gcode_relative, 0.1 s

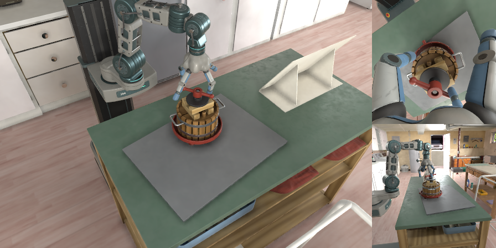R 526 195 1088, -1 0 -100, 95 30 -1, 115, tips 0 -68 158, 124 0 138, 0 65 158, -124 0 138. Base. Camera 1322 -326 1832, -60 36 -71, 52 86 -1

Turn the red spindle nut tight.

G91 G1 X3.7 Y-5.6 Z0.1 A-0.5 B-0.1 C0.8 S117.5
M100 (middle) 0.0 1.6 0.1
